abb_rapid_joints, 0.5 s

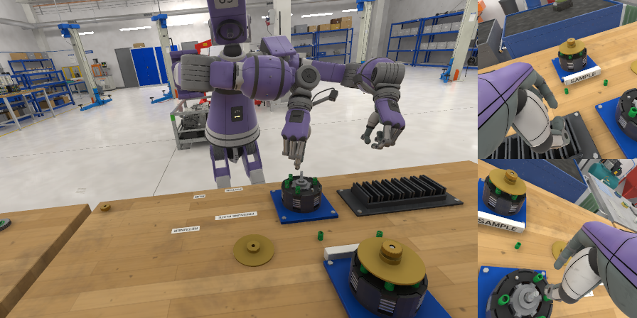R joints 116 0 -101 84 64 -101 120, 519 55 156, -1 -2 -100, 79 -61 1, 15, tips 15 25 124, 15 68 125, 6 44 74, -10 40 66. L joints 78 67 -53 99 86 -56 23, 538 260 166, -7 -37 -93, -98 18 0, 7, tips 18 -31 106, 18 -63 108, 6 -43 74, -10 -40 66. Torso joints 468. Base. Camera 1045 -217 440, -89 18 -41, 24 97 -9
T_ROB_R: MoveAbsJ [116.3,0.3,-100.5,83.9,64.3,-100.7,119.9], vmax, fine, tool0;
T_ROB_R: g_MoveTo 15.4;
T_ROB_R: Set_thumb [14.8,25.1,124.5];
T_ROB_R: Set_index [15.4,67.5,125.1];
T_ROB_R: Set_middle [6.4,43.5,74.0];
T_ROB_R: Set_ring [-9.8,40.5,65.5];
T_ROB_L: MoveAbsJ [78.3,66.6,-53.5,98.6,86.1,-55.7,22.7], vmax, fine, tool0;
T_ROB_L: g_MoveTo 6.9;
T_ROB_L: Set_thumb [17.8,-31.0,106.0];
T_ROB_L: Set_index [17.8,-62.6,107.9];
T_ROB_L: Set_middle [6.4,-43.3,74.4];
T_ROB_L: Set_ring [-9.9,-40.3,65.7];
Set_torso [468.0];
Set_base [0.0,0.0,0.0];

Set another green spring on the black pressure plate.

T_ROB_R: MoveAbsJ [111.8,4.3,-103.0,77.0,55.2,-79.9,96.7], vmax, fine, tool0;
T_ROB_R: g_MoveTo 15.6;
T_ROB_R: Set_thumb [15.0,25.0,124.7];
T_ROB_R: Set_index [15.3,67.8,125.0];
T_ROB_R: Set_ring [-9.8,40.4,64.9];
T_ROB_L: MoveAbsJ [78.5,66.6,-53.4,98.7,86.2,-55.8,22.7], vmax, fine, tool0;
T_ROB_L: Set_thumb [17.7,-31.1,106.8];
T_ROB_L: Set_index [17.8,-62.3,107.8];
T_ROB_L: Set_middle [6.4,-44.0,73.9];
T_ROB_L: Set_ring [-9.9,-40.6,65.0];
